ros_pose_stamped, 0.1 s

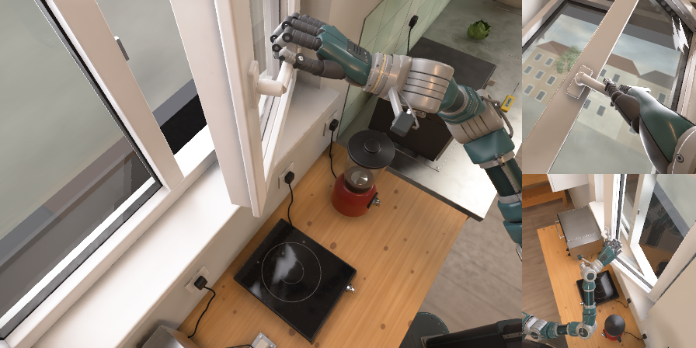R 614 -435 864, 85 -25 -46, 39 -27 88, 0, tips 64 97 78, 23 80 105, 5 84 111, -14 80 106, -32 69 91. Camera 675 -19 1248, -1 -51 -86, -99 12 -5
pose: {position: {x: 0.6137, y: -0.4349, z: 0.8635}, orientation: {x: 0.720, y: 0.458, z: 0.343, w: 0.392}}
gripper: {position: 0.0000}
thumb: {thumb_x: 0.0636, thumb_y: 0.0974, thumb_z: 0.0779}
index: {index_x: 0.0229, index_y: 0.0803, index_z: 0.1050}
middle: {middle_x: 0.0045, middle_y: 0.0839, middle_z: 0.1107}
ring: {ring_x: -0.0136, ring_y: 0.0798, ring_z: 0.1057}
little: {little_x: -0.0316, little_y: 0.0687, little_z: 0.0908}

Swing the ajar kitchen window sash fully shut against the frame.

pose: {position: {x: 0.6164, y: -0.4365, z: 0.8591}, orientation: {x: 0.724, y: 0.457, z: 0.337, w: 0.392}}
thumb: {thumb_x: 0.0647, thumb_y: 0.0944, thumb_z: 0.0809}
index: {index_x: 0.0228, index_y: 0.0802, index_z: 0.1050}
middle: {middle_x: 0.0045, middle_y: 0.0838, middle_z: 0.1107}
ring: {ring_x: -0.0131, ring_y: 0.0773, ring_z: 0.1057}
